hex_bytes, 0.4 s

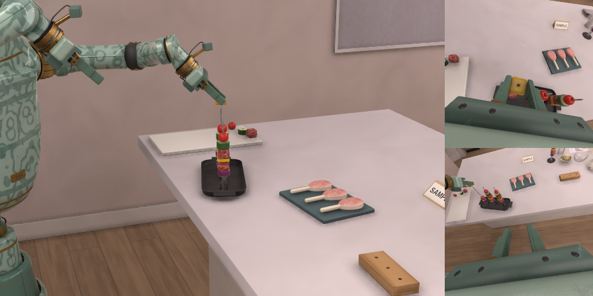R -293 343 1559, 66 70 27, 38 -1 -92, 34. L -10 507 1987, 71 70 2, 3 0 -100, 32. Base. Camera 734, 0 32 95, 100 1 0

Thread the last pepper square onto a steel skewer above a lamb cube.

800800800800800800B0E6448029C0800800800B7C800800800
